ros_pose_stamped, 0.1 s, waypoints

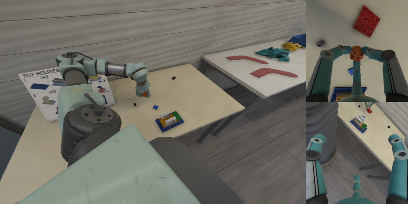R 385 -187 275, -4 82 -56, 100 3 -2, 142, tips 0 -82 147, 71 41 147, -71 41 147. L 378 486 66, 23 19 -95, 77 57 30, 25, tips 0 20 146, 18 -10 146, -18 -10 146. Base. Camera 76 59 575, 44 49 -75, 75 -67 0
right_pose: {position: {x: 0.3854, y: -0.1873, z: 0.2746}, orientation: {x: -0.620, y: -0.630, z: -0.317, w: 0.342}}
right_gripper: {position: 0.1421}
right_thumb: {thumb_x: 0.0000, thumb_y: -0.0818, thumb_z: 0.1467}
right_index: {index_x: 0.0707, index_y: 0.0408, index_z: 0.1467}
right_middle: {middle_x: -0.0707, middle_y: 0.0408, middle_z: 0.1467}
left_pose: {position: {x: 0.3784, y: 0.4858, z: 0.0664}, orientation: {x: 0.443, y: 0.884, z: 0.139, w: 0.062}}
left_gripper: {position: 0.0252}
left_thumb: {thumb_x: 0.0000, thumb_y: 0.0202, thumb_z: 0.1457}
left_index: {index_x: 0.0185, index_y: -0.0104, index_z: 0.1456}
left_middle: {middle_x: -0.0175, middle_y: -0.0104, middle_z: 0.1458}
base: {forward: 0.0000, left: 0.0000, turn_left: 0.000}

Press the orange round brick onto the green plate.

right_pose: {position: {x: 0.3852, y: -0.1870, z: 0.2748}, orientation: {x: -0.620, y: -0.631, z: -0.318, w: 0.342}}
left_pose: {position: {x: 0.4060, y: 0.3739, z: 0.0941}, orientation: {x: 0.438, y: 0.883, z: 0.150, w: 0.078}}
left_gripper: {position: 0.0115}
left_thumb: {thumb_x: 0.0000, thumb_y: -0.0003, thumb_z: 0.1354}
left_index: {index_x: -0.0072, index_y: 0.0037, index_z: 0.1297}
left_middle: {middle_x: 0.0084, middle_y: 0.0044, middle_z: 0.1287}
base: {forward: -0.0001, left: 0.0001, turn_left: 0.000}
